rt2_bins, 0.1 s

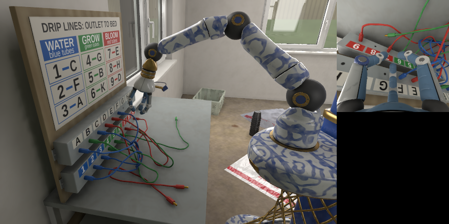R 599 -292 162, 28 -1 -96, 39 91 10, 27, tips 0 -22 147, 19 10 147, -18 11 147. Base. Camera 632 582 529, -17 -90 -40, -98 18 0

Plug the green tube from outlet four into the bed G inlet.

0 125 124 121 145 133 105 206 128 128 128 128 128 128 128 128 128 128 128 128
